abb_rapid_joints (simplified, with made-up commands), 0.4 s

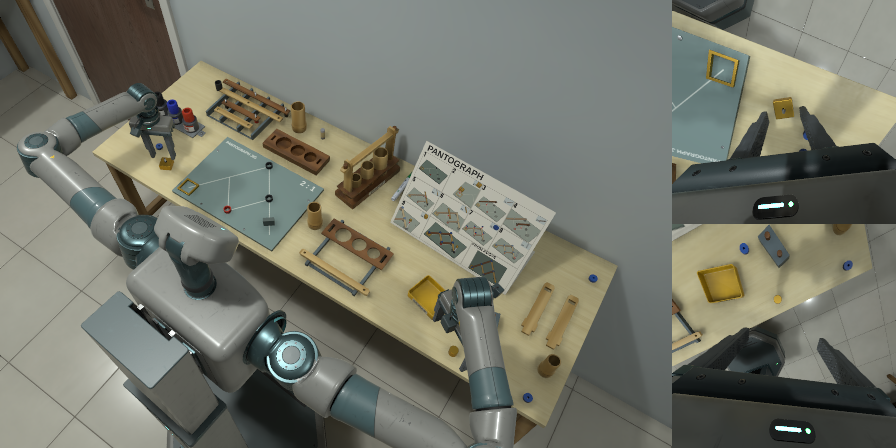R joints 99 87 -82 129 -79 103 -107, 389 -462 205, 0 0 -100, -50 -87 0, 128. L joints 82 92 -90 97 89 -82 37, 426 673 60, 0 0 -100, -53 85 0, 58. Torso joints 635. Base. Camera -211 -567 1534, 44 34 -83, 62 -79 0
T_ROB_R: MoveAbsJ [98.8,86.5,-81.8,128.8,-78.8,102.5,-106.6], v10, fine, tool0;
T_ROB_R: g_MoveTo 128.0;
T_ROB_L: MoveAbsJ [82.1,91.7,-90.1,96.7,89.1,-82.0,37.0], v10, fine, tool0;
T_ROB_L: g_MoveTo 58.0;
Set_torso [634.7];
Set_base [0.0,0.0,0.0];

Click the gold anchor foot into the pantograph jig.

T_ROB_L: MoveAbsJ [81.3,91.7,-90.8,96.8,88.9,-80.5,37.2], v10, fine, tool0;
Set_base [0.1,-0.2,0.0];
